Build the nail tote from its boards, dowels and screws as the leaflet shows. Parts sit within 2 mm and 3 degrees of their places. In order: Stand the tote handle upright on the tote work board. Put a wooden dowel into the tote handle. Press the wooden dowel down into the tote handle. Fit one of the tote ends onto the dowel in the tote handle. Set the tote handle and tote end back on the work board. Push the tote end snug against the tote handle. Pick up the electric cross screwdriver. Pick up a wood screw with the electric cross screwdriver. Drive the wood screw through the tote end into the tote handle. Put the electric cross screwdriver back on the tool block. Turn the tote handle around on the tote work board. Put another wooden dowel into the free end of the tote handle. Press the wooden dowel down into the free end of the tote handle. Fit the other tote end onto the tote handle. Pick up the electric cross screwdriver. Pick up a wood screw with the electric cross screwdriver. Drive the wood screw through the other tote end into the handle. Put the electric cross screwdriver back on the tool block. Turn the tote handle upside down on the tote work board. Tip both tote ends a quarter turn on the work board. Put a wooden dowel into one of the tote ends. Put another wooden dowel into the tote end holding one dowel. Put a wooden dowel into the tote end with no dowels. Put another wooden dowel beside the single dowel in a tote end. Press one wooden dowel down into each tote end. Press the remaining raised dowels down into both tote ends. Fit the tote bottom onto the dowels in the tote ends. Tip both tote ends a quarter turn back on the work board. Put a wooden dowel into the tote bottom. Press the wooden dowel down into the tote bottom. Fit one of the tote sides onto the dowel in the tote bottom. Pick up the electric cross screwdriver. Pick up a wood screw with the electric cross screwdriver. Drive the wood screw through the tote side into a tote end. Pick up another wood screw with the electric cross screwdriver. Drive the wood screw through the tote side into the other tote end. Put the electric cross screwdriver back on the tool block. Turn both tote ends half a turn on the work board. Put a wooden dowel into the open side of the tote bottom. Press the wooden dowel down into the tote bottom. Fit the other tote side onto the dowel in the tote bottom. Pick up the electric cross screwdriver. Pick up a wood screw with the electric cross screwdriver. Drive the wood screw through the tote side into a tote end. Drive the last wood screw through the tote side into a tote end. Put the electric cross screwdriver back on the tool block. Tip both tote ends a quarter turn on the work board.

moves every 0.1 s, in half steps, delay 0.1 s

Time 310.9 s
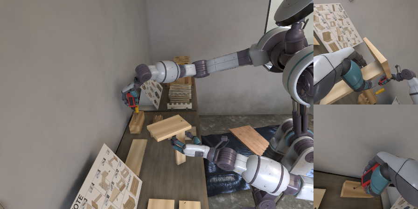C529 R444660550501600501410500544034t505529651i530579653m508589655e568627593 L517667461453492588588505547048t522477653i530408654m505408655e670695387

hold
hold
R498502499
R498506499
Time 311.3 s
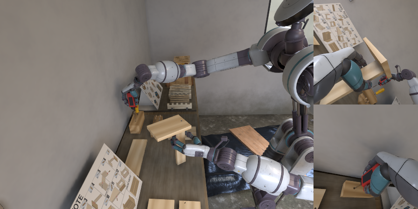C529 R444660550501600501410500544035t506529651i530579653m508588655e568627593 L517667461453492588588505547048t522477653i530408654m505408655e670695387

R500510500
R499510502
R499508502
R497508500
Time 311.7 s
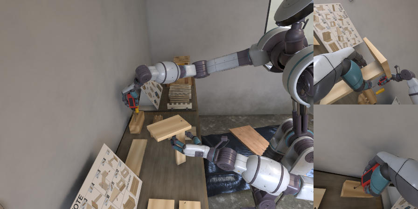C529 R444662550501600501410500544035t506529651i530579653m508588655e568627592 L517667461453492588588505547048t522477653i530408654m505408655e670695387

R498510499
R498510499
R500510500
R500510500
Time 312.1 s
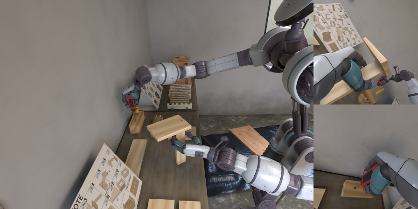C529 R444664550501600501410500544035t506529651i530579653m508588655e568628592 L517667461453492588588505547048t522477653i530408654m505408655e670695387

R500510500
R500508500
hold
hold
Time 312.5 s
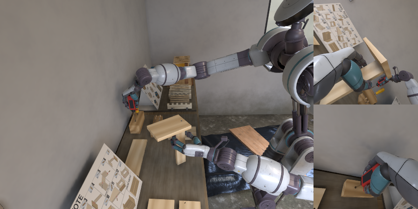C529 R444666550501600501410500544035t506529651i530579653m508588655e569629592 L517667461453492588588505547048t522477653i530408654m505408655e670695387

Lt499460488m501514496
hold
hold
hold
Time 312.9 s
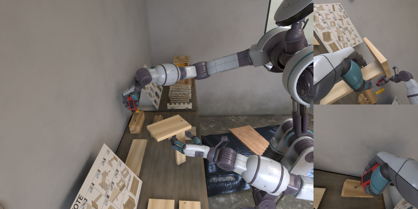C529 R444666550500600501410500544035t506529651i530580653m508588655e569629592 L517667461453492588588505547048t522477653i530408654m506408655e670695387

hold
hold
R498506499e500496503
R498516499
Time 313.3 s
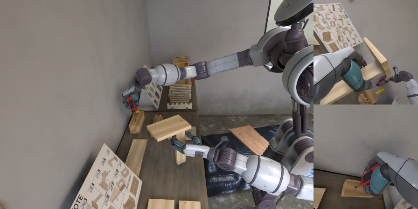C529 R444666550500600501410500544035t506529651i530580653m508588655e569629592 L517667461453492588588505547048t522477653i530408654m506408655e670695387

R500530500
R500540500
R500546500
R498544499
